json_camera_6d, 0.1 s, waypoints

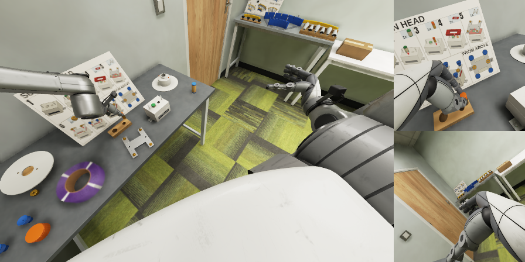R 299 -195 472, -66 -52 54, 73 -60 32, 104, tips 9 -10 133, 25 112 135, 7 113 135, -11 113 131. L -398 -92 674, 22 29 93, 77 53 -35, 2, tips 16 -37 134, 17 -63 135, 7 -49 68, -11 -46 60. Base. Head -25 57. Camera 613, 0 -55 -84
{"right": {"position": [0.299, -0.195, 0.472], "rotation": [-0.164, -0.609, -0.776, 0.731, -0.603, 0.319], "gripper": 0.104, "thumb": [0.009, -0.010, 0.133], "index": [0.025, 0.112, 0.135], "middle": [0.007, 0.113, 0.135], "ring": [-0.011, 0.113, 0.131]}, "left": {"position": [-0.398, -0.092, 0.674], "rotation": [0.599, -0.794, 0.105, 0.769, 0.534, -0.351], "gripper": 0.002, "thumb": [0.016, -0.037, 0.134], "index": [0.017, -0.063, 0.135], "middle": [0.007, -0.049, 0.068], "ring": [-0.011, -0.046, 0.060]}, "base": [0.000, 0.000, 0.000], "head": [-0.430, 0.987]}

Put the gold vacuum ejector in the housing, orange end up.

{"right": {"position": [0.299, -0.196, 0.473], "rotation": [-0.164, -0.608, -0.777, 0.731, -0.604, 0.318], "gripper": 0.104, "thumb": [0.009, -0.010, 0.133], "index": [0.025, 0.112, 0.135], "middle": [0.007, 0.113, 0.135], "ring": [-0.011, 0.113, 0.131]}, "left": {"position": [-0.357, -0.124, 0.671], "rotation": [0.590, -0.801, 0.106, 0.777, 0.527, -0.345], "gripper": 0.001, "thumb": [0.017, -0.051, 0.130], "index": [0.019, -0.049, 0.130], "middle": [0.007, -0.049, 0.068], "ring": [-0.011, -0.045, 0.061]}, "base": [0.000, 0.000, 0.000], "head": [-0.430, 0.987]}
